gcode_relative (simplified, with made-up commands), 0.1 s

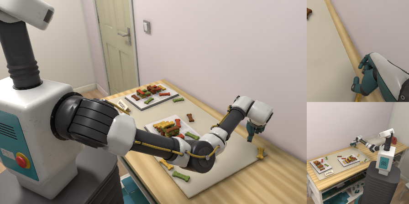R 581 -527 54, 0 0 -100, 100 6 0, 15, tips 17 26 106, 17 68 108, 7 43 74, -10 40 66, -22 39 59. Base. Camera -323 -532 734, 76 40 -51, 44 -90 -5

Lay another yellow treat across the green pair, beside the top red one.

G91 G1 X-0.3 Y0.2 Z0.3 A0.0 B0.0 C0.0 S15.1
M100 (base) -5.5 -9.8 -0.3
